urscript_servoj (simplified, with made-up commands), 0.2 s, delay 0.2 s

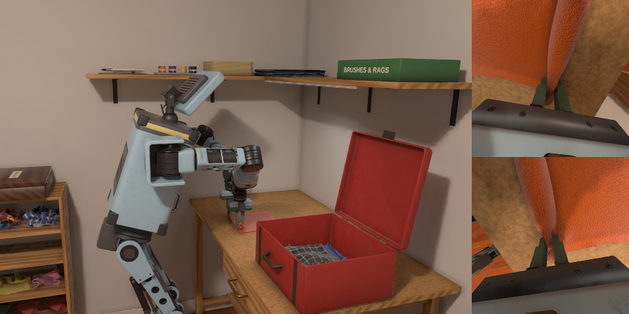R joints 109 -1 -124 89 -89 56 0, 409 29 32, 0 -1 -100, 100 -2 1, 14. L joints 108 40 -123 110 76 -58 -17, 414 209 33, 1 0 -100, -100 1 -1, 15. Torso joints 467. Base. Camera -142 -1782 767, 27 94 -21, 96 -28 2
right: servoj([1.9059, -0.0133, -2.1696, 1.5530, -1.5531, 0.9807, 0.0044])
right: rq_move(223)
left: servoj([1.8866, 0.7063, -2.1552, 1.9190, 1.3307, -1.0167, -0.2925])
left: rq_move(220)
set_torso([0.467])
set_base([0.000, 0.000, 0.0000])

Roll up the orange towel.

right: servoj([1.9447, -0.0173, -2.1804, 1.6457, -1.6116, 0.9726, 0.1167])
right: rq_move(227)
left: servoj([1.9152, 0.7318, -2.1826, 2.0019, 1.2707, -1.0120, -0.2176])
left: rq_move(224)
set_torso([0.466])
